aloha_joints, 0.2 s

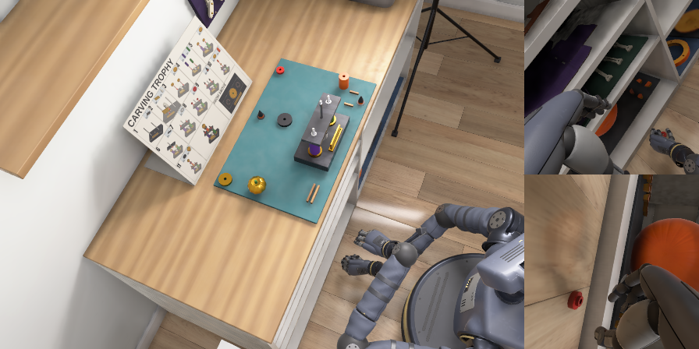R joints 30 20 -82 78 -32 -60 36, 536 -103 62, 56 -56 -61, 71 70 0, 23, tips 15 20 125, 16 74 126, 6 43 74, -10 40 66, -22 39 59. L joints 88 17 -70 119 62 -98 70, 429 -46 502, 0 0 -100, -91 42 0, 96, tips 15 12 123, 21 -106 124, 4 -106 125, -13 -107 122, -28 -104 102. Torso joints 102. Base. Camera 371 502 2114, 30 -36 -88, -90 -41 -13
[1.541, 0.290, -1.218, 2.081, 1.084, -1.705, 1.223, 1.00, 0.015, 0.012, 0.123, 0.021, -0.106, 0.124, 0.004, -0.106, 0.125, -0.013, -0.107, 0.122, -0.028, -0.104, 0.102, 0.530, 0.358, -1.434, 1.360, -0.567, -1.038, 0.630, 0.24, 0.015, 0.020, 0.125, 0.016, 0.074, 0.126, 0.006, 0.043, 0.074, -0.010, 0.040, 0.066, -0.022, 0.039, 0.059, 0.102, 0.000, 0.000, 0.000]

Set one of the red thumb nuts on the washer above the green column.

[1.541, 0.290, -1.218, 2.081, 1.084, -1.705, 1.223, 1.00, 0.015, 0.012, 0.123, 0.021, -0.106, 0.124, 0.004, -0.106, 0.125, -0.013, -0.107, 0.122, -0.028, -0.104, 0.102, 0.528, 0.335, -1.433, 1.326, -0.574, -1.025, 0.640, 0.24, 0.015, 0.020, 0.125, 0.015, 0.074, 0.126, 0.006, 0.044, 0.073, -0.010, 0.041, 0.066, -0.022, 0.038, 0.059, 0.102, 0.000, 0.000, 0.000]
